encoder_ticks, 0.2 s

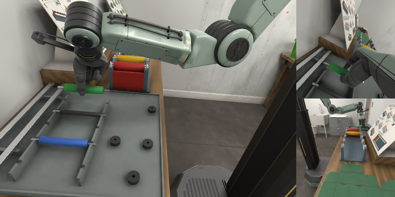R joints -14 24 78 -39 -100 102, 667 6 956, 20 -1 -98, -4 -100 0, 9, tips 19 35 148, 21 75 150, 9 52 81, -14 49 72. Torso joints 781. Base. Camera 485 516 1268, -4 -83 -55, -100 0 8
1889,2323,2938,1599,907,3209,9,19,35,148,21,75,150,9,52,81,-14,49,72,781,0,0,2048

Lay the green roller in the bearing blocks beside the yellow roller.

1908,2325,3042,1587,836,3121,0,21,50,144,23,61,145,9,52,78,-14,50,69,781,0,0,2048
